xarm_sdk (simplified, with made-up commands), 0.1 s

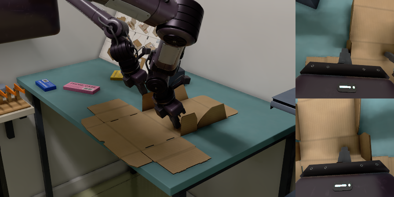R 516 -63 18, 43 9 -90, 0 -100 -10, 0. L 515 125 58, 43 -3 -90, 0 -100 3, 0. Base. Camera -220 -1006 635, 50 77 -40, 83 -56 -2
right.set_servo_cartesian([515.8, -62.9, 17.8, -173.9, -25.2, -2.7])
right.set_gripper_position(0)
left.set_servo_cartesian([515.3, 125.5, 58.3, 178.0, -25.2, 1.0])
left.set_gripper_position(0)
base.move(0.0, 0.0, 0.0)

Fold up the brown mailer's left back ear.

right.set_servo_cartesian([514.9, -64.2, 10.1, -173.9, -24.6, -2.6])
right.set_gripper_position(2)
left.set_servo_cartesian([516.8, 88.3, 32.3, 174.2, -24.9, 2.7])
left.set_gripper_position(10)
base.move(0.1, -0.1, 0.0)
